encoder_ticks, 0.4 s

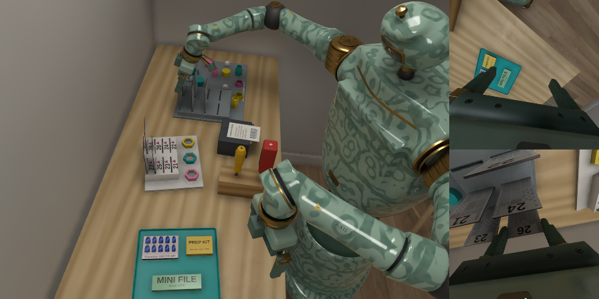R joints 95 75 -93 87 -124 79 -166, 534 -531 133, 30 -12 -95, 37 93 0, 68. L joints 116 45 -94 94 142 -119 89, 521 245 277, 0 0 -100, 0 100 0, 110. Torso joints 284. Base. Camera 761 548 955, -26 -63 -73, -95 30 8
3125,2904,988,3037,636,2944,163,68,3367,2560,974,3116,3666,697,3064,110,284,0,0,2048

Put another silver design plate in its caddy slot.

3171,2907,1002,3044,620,3016,128,58,3367,2560,974,3116,3665,697,3063,110,284,0,0,2048
